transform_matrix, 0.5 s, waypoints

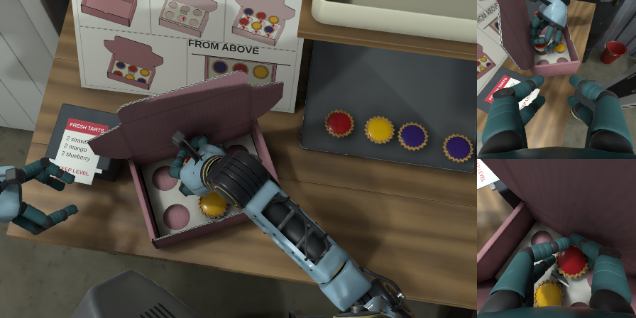R 445 -15 65, 42 43 -80, 72 -69 0, 0, tips 19 12 119, 19 27 131, -19 58 130, -19 -9 131. L 374 180 158, 6 -77 -64, -100 -8 0, 36, tips 19 26 131, 19 -26 131, -19 -26 131, -19 26 131. Base. Camera 33 -100 1255, 33 -1 -94, -8 -100 -2
right matrix: 0.554 0.721 0.417 0.445 0.577 -0.693 0.433 -0.015 0.601 0.001 -0.799 0.065; gripper: 0.000; thumb: 0.019 0.012 0.119; index: 0.019 0.027 0.131; middle: -0.019 0.058 0.130; ring: -0.019 -0.009 0.131
left matrix: 0.049 -0.997 0.062 0.374 -0.639 -0.079 -0.765 0.180 0.768 -0.003 -0.641 0.158; gripper: 0.036; thumb: 0.019 0.026 0.131; index: 0.019 -0.026 0.131; middle: -0.019 -0.026 0.131; ring: -0.019 0.026 0.131
base: 0.000 0.000 0.000

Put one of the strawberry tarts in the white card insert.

right matrix: 0.556 0.715 0.424 0.446 0.570 -0.699 0.432 -0.015 0.605 0.001 -0.796 0.040; thumb: 0.019 0.012 0.118; middle: -0.019 0.051 0.132; ring: -0.019 0.000 0.128
left matrix: 0.049 -0.997 0.063 0.374 -0.640 -0.079 -0.764 0.180 0.767 -0.003 -0.642 0.158
